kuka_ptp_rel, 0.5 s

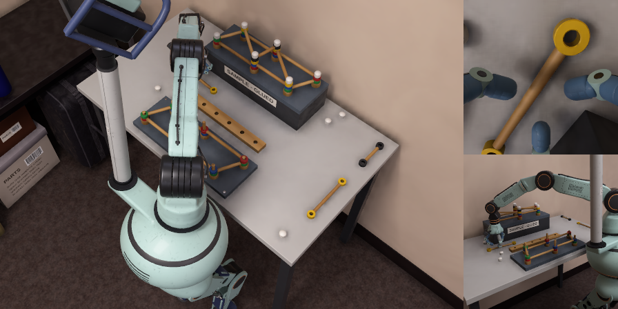R joints -43 65 53 -6 58 49, 467 465 22, 0 0 -100, 100 -5 0, 46, tips 0 -31 133, 26 15 133, -27 16 132. Torso joints 288. Base. Camera -475 -614 1576, 40 38 -83, 68 -74 -1

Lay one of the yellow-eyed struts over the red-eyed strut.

PTP_REL {A1 0.16, A2 1.09, A3 0.62, A4 -0.02, A5 -2.42, A6 0.03}
GRIP(22.6)
SET_thumb({thumb_x 0.0, thumb_y 12.5, thumb_z -0.4})
SET_index({index_x -11.0, index_y -6.3, index_z 0.0})
SET_middle({middle_x 11.0, middle_y -6.9, middle_z 0.5})
